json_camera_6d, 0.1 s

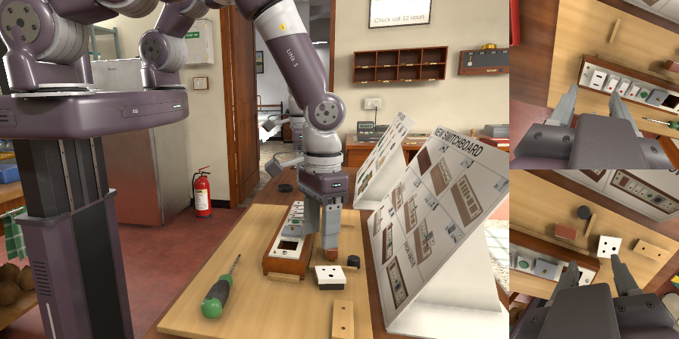R 122 119 599, 3 97 24, 30 23 -93, 56. L 125 15 839, 4 97 24, -14 24 -96, 55. Base. Camera 363, -3 -97 -24
{"right": {"position": [0.122, 0.119, 0.599], "rotation": [0.953, -0.098, 0.288, 0.303, 0.226, -0.926], "gripper": 0.056}, "left": {"position": [0.125, 0.015, 0.839], "rotation": [0.990, 0.000, -0.144, -0.140, 0.242, -0.960], "gripper": 0.055}, "base": [0.000, 0.000, 0.000]}

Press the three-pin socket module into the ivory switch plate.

{"right": {"position": [0.133, 0.135, 0.574], "rotation": [0.999, -0.031, 0.012, 0.019, 0.235, -0.972], "gripper": 0.059}, "left": {"position": [0.125, 0.015, 0.839], "rotation": [0.990, 0.000, -0.144, -0.140, 0.241, -0.960], "gripper": 0.055}, "base": [0.000, 0.000, 0.000]}
